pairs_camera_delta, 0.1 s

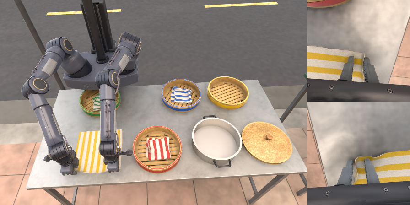R -417 355 1084, 2 63 78, -8 -77 63, 23. L -197 343 1087, 2 63 77, 7 77 -63, 20. Base. Camera 1796, -2 -65 -76

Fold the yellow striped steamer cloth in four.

R: position x=-1 y=-1 z=+4 rotation rx=+0.1 ry=+0.0 rz=+0.0 grip=-9 | L: position x=-1 y=-1 z=+5 rotation rx=+0.1 ry=+0.0 rz=+0.0 grip=-6 | base forward=+0 left=+0 turn_left=+0.0
